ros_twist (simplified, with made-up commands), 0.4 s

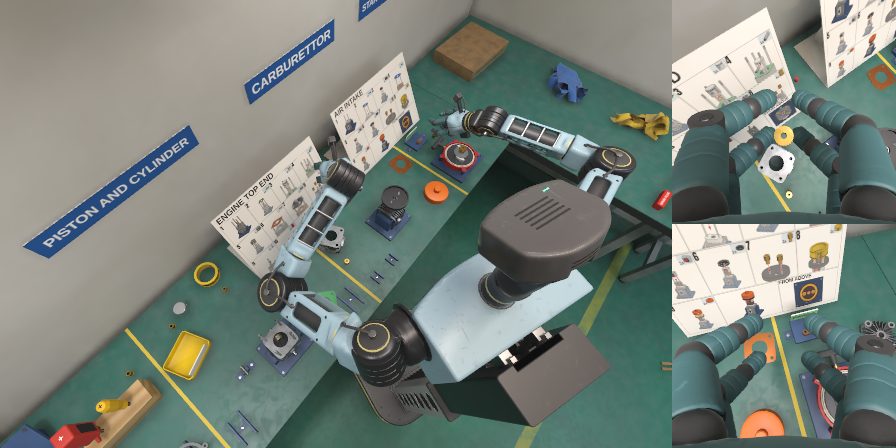R 602 -379 252, 74 7 -67, 9 -100 0, 32, tips 19 -24 131, 19 24 131, -19 24 131, -19 -24 131. L 553 70 350, 64 -19 -75, -29 -96 -1, 11, tips 18 14 131, 19 -14 131, -19 -14 131, -19 14 131. Base. Camera 56 337 1144, 38 -22 -90, -49 -87 0

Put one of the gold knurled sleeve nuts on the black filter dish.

right_twist: {linear: {x: 0.000, y: -0.001, z: 0.000}, angular: {x: 0.00, y: 0.00, z: 0.00}}
right_gripper: {position: 0.032}
right_thumb: {thumb_x: 0.000, thumb_y: 0.000, thumb_z: 0.000}
right_index: {index_x: 0.000, index_y: 0.000, index_z: 0.000}
right_middle: {middle_x: 0.000, middle_y: 0.000, middle_z: 0.000}
right_ring: {ring_x: 0.000, ring_y: 0.000, ring_z: 0.000}
left_twist: {linear: {x: -0.070, y: -0.198, z: -0.098}, angular: {x: 0.00, y: 0.00, z: -0.37}}
left_gripper: {position: 0.012}
left_thumb: {thumb_x: 0.000, thumb_y: 0.000, thumb_z: 0.000}
left_index: {index_x: 0.000, index_y: 0.000, index_z: 0.000}
left_middle: {middle_x: 0.000, middle_y: 0.003, middle_z: 0.000}
left_ring: {ring_x: 0.000, ring_y: 0.000, ring_z: 0.000}
cmd_vel: {linear: {x: 0.000, y: 0.000}, angular: {z: 0.000}}
